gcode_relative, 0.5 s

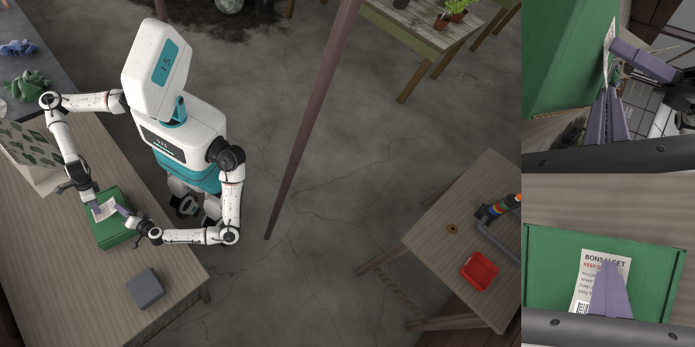R 431 -215 93, 21 12 -97, -42 -88 -21, 0. L 367 -144 110, -7 -98 -20, 42 -21 88, 0. Base. Camera 543 573 1329, -48 -20 -85, -52 85 10

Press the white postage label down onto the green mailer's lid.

T1 G91 G1 X-0.2 Y0.1 Z-1.1
T2 G91 G1 X0.0 Y0.0 Z0.0 A0.0 B0.0 C0.0 S13.5
